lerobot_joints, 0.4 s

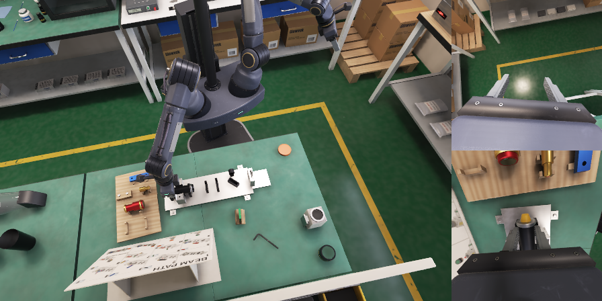R joints -23 45 -69 96 29 54 57, 446 -401 65, 0 -5 -100, -96 26 -1, 33. L joints 24 -28 -17 117 -45 50 31, 204 539 255, 21 50 -84, 86 -50 -8, 74. Torso joints 498. Base. Camera 909 -311 1049, -47 17 -87, 44 90 -6
{"right_j1.pos": -23.2, "right_j2.pos": 45.2, "right_j3.pos": -69.5, "right_j4.pos": 95.6, "right_j5.pos": 28.8, "right_j6.pos": 53.6, "right_j7.pos": 56.6, "right_grip.pos": 30, "left_j1.pos": 23.9, "left_j2.pos": -28.2, "left_j3.pos": -17.3, "left_j4.pos": 117.4, "left_j5.pos": -44.6, "left_j6.pos": 49.8, "left_j7.pos": 31.1, "left_grip.pos": 67, "t1.pos": 498.4, "forward.pos": 0.0, "left.pos": 0.0, "turn_left.pos": 0.0}

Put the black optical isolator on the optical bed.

{"right_j1.pos": -22.9, "right_j2.pos": 45.7, "right_j3.pos": -69.1, "right_j4.pos": 95.7, "right_j5.pos": 29.0, "right_j6.pos": 53.1, "right_j7.pos": 56.5, "right_grip.pos": 0, "left_j1.pos": 23.9, "left_j2.pos": -28.2, "left_j3.pos": -17.3, "left_j4.pos": 117.4, "left_j5.pos": -44.6, "left_j6.pos": 49.8, "left_j7.pos": 31.1, "left_grip.pos": 67, "t1.pos": 498.5, "forward.pos": 0.0, "left.pos": 0.0, "turn_left.pos": 0.0}
